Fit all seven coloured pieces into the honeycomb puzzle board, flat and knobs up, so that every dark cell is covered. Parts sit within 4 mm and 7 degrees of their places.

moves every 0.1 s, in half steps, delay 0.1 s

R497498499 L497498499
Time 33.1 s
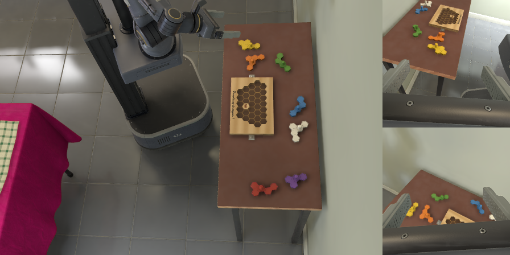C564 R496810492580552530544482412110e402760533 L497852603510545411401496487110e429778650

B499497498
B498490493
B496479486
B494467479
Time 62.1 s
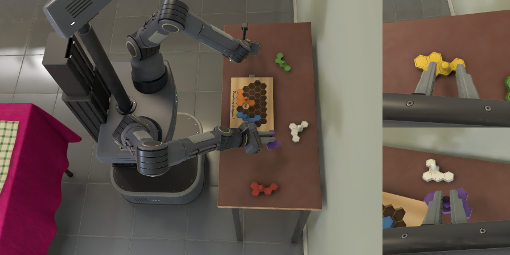C564 R529889420579555525531499405011e433807370 L514897534521572566595500470030e447797495

R474500543500460500500
R473500542500460500500
R475500540500462500500
R475498540500462500500
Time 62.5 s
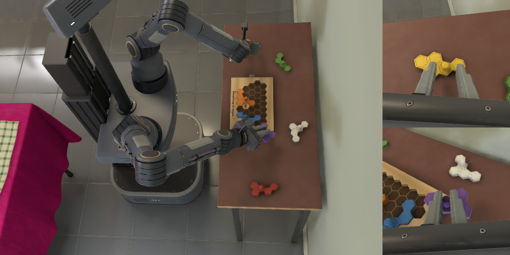C564 R524889429569556547556499417011e431811364 L514897534521572566595500470030e447797495

R473498542501462501500
R473498542500460500500
R473500542501460499500
R473500542501460499500
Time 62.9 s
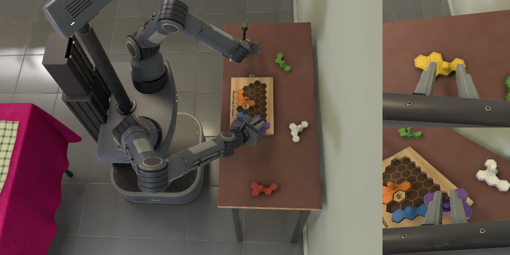C564 R518889437553556564577499436011e432816360 L514897534521572566595500470030e447797495

R473500542500460500500
R473498542500460500500
R473500542500462500500
R470502544500462500500
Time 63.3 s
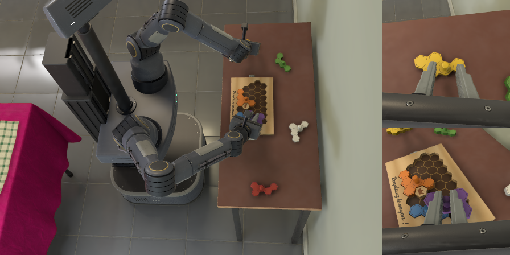C564 R513889445533555577592500460011e437821359 L514897534521572566595500470030e447797495

R467506550500462500500
R469514548500468500500
R473528539500480500500
R482530525500492500500
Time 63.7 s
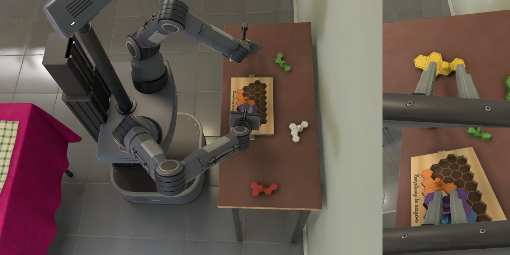C564 R507892455514555582599500484011e444826361 L514897534521572566595500470030e447797495

R491524511
R498514504
hold
R499500501
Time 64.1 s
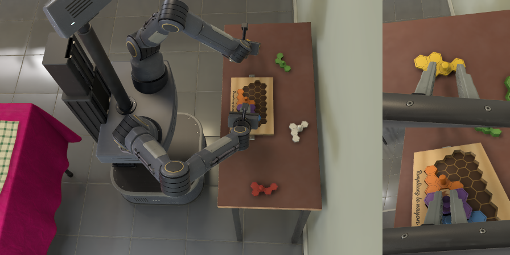C564 R506897457512555583599500486011e447829361 L514897534521572566595500470030e447797495

hold
hold
R497502500 L501508510
R497506500499498501500 L502516520
R497508503 L503522524
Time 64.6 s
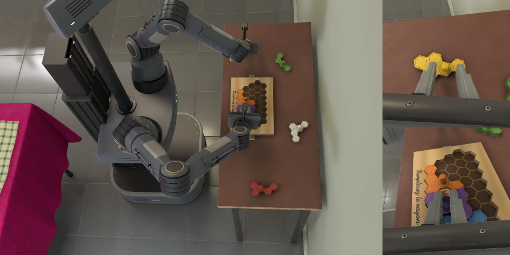C564 R506897457512555582599500486011e447829361 L514898535521572566595500470030e448798495

R498506504 L504524521
R499510501 L502520517
R497512500 L501514510
R497510500 L500506506
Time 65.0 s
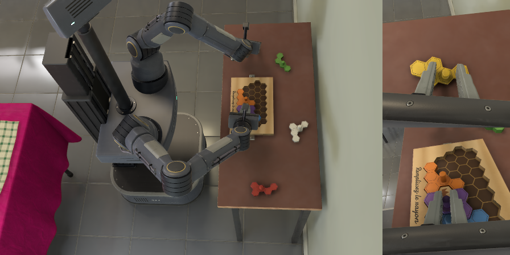C564 R506899457511556582599500487011e448830361 L515902538521572566595500470030e451800495

R499506501
R500502500
hold
hold
hold
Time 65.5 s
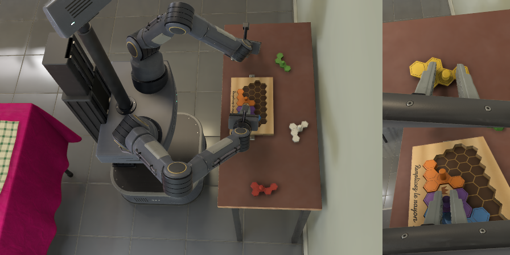C564 R506900457511556582599500487011e449831361 L515903539521572566595500470030e452801495

R499500501500500500510 L499500501500500500470
R499500501500500500505
hold
hold
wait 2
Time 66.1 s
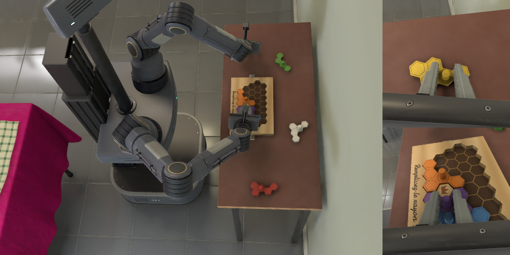C564 R506901457511556582599500487016e449831361 L515903539521572566595500470015e452801495

hold
hold
R497488500 L499488501
R499468499e489486500 L499468501501502499500e481484504
R500458489500508500500e476476495 L499454499501512499500e467474512
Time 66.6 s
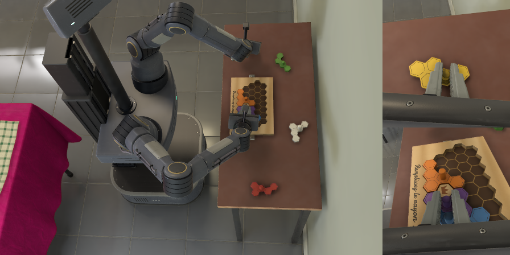C564 R506900457511556582599500487016e448831361 L515903539521572566595500470011e452800495

R504464466500522500500 L499454493500524500500e458468517
R506476456500532500500 L500464489500534500500
R506486456500536500500 L500470486500538500500
R505492465500538500500 L499478482500538500500
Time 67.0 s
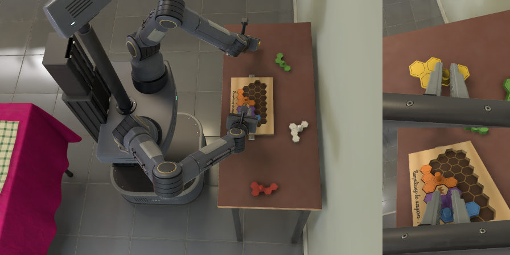C564 R506893451522556580597500474016e441825359 L515894537531571563590500456011e444794498

R505496465497540500500 L499484479500538500500
R505498468497538500500 L501488475499540499500
R505498468500538500500 L501490475499540499500
R505498468500538500500 L501492475500538500500
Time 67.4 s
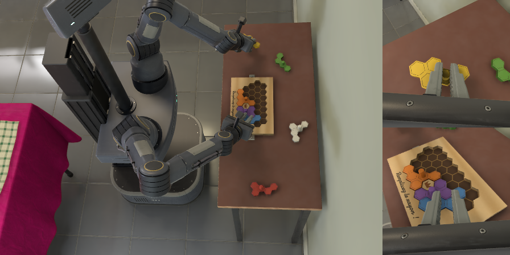C564 R508892444542557571586500448016e432819358 L515890533547571552574500433011e436789502

R504498466500538500500 L500494473500538500500
R504498469499538501500 L500498473500538500500
R504498466499540501500 L500498473500540500500
R504498466500538500500 L500500473500538500500
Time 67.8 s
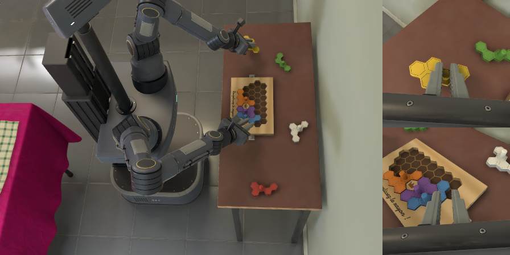C564 R509892437560557557569501427016e427814359 L516889527560571537553500415011e431787505

R504500466500538500500 L497500473500538500500
R504498466500538500500 L497502470500538500500
R503498468497538500500e502474526 L498500474499538501500
R504498466499538501500e508476529 L500498473499540499500
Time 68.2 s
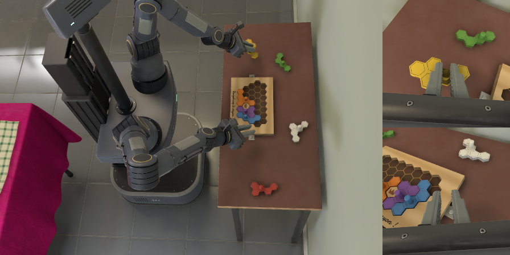C564 R510892429573557538546501411016e426811362 L516890521567572519527500404011e429785510

R504498466500538500500e512480524 L498498472499540499500
R504498466500538500500e513488520 L498498472500538500500
R503498465499538501500 L498500472500540500500
R503498465499538501500 L498500472500540500500
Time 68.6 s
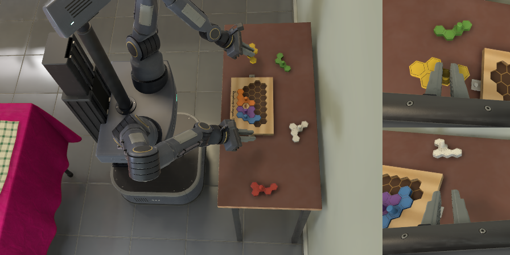C564 R511892422580557517520501402016e427807367 L516890515570572500500500400011e429785527

R504498466500538500500 L497498473500538500500
R503500465500540500500 L497498470500540500500
R503500465500540500500 L497498470499540499500
R503498465499538501500 L497498473499538499500
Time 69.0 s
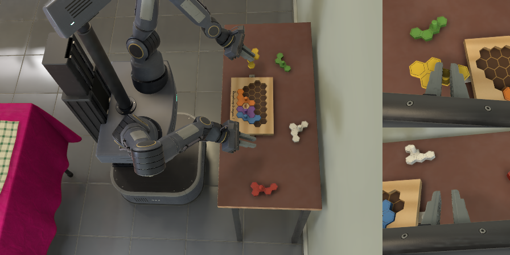C564 R512892415581558494493501400016e431806370 L515890509567572481472500404011e430788540

R503498465499538501500 L498498472500538500500
R501500463500538500500 L497500470500540500500
R501500466500538500500 L497500470499540501500
R501500466500538500500 L495498472497538500500
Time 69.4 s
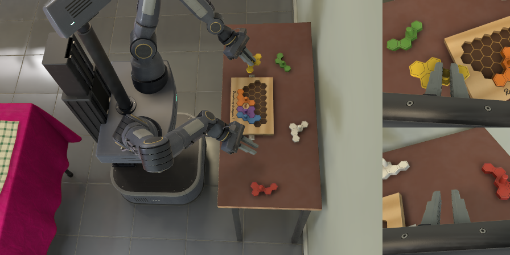C564 R513892407576558472466500406016e437807373 L515890503559572463447500415011e433793553

R501498466500538500500 L495498472499538499500
R500500465500538500500 L495498472499538499500e525540548
R501500463500540500500 L497498470500540500500e528540542
R501502466500538500500 L497500473500538500500
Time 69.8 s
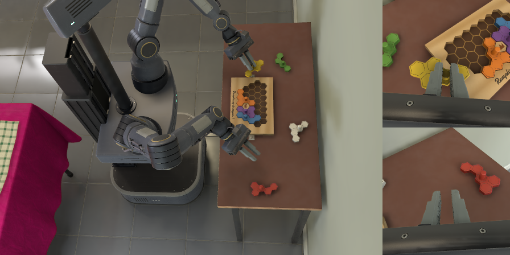C564 R514892400566559453442500419016e443809375 L514890497547572448426500433011e436800564

R500502465500538500500 L495500472500538500500
R498500466500538500500 L494500473500538500500
R500500465500540503500 L495502472500540500500
R501502466501538501500e527524505 L495504472499538501500
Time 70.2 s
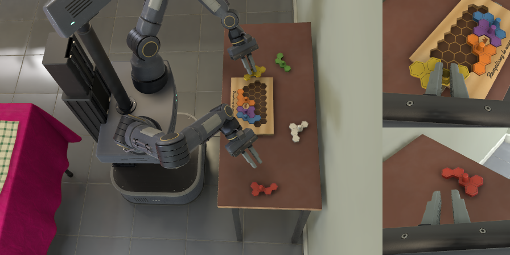C564 R514893393550559437422500438016e448812378 L514891492531572437410500456011e443808569

R500504465500538500500e527526502 L494506467499538501500
R498506463500536500500 L494514467499532499500
R501508460500530500500 L495526472500520497500
R503510462500522500500 L498530480500510500500
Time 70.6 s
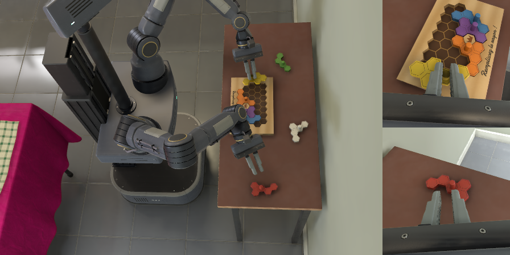C564 R514894385531560426408500461016e454816379 L513892486513571431402499481011e451816570

R501512469500514500500 L499524490
R501506480 L499512499
R499502490
L497500500
